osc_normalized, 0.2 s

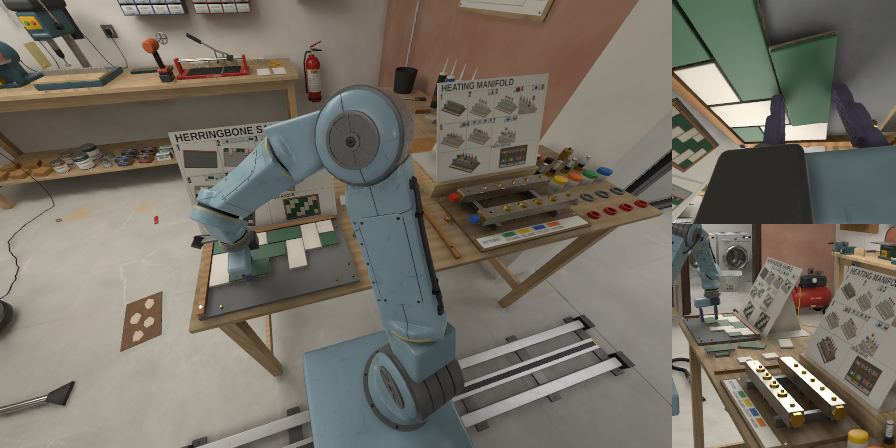R 398 304 36, 8 -1 -100, -100 0 -8, 48. Base. Head -15 47. Camera 17 165 533, 66 -17 -73, -25 -97 0

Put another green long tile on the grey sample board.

[0.003, 0.005, -0.008, 0.000, 0.000, 0.000, -0.06, 0.000, 0.000, 0.000, 0.000, 0.000]
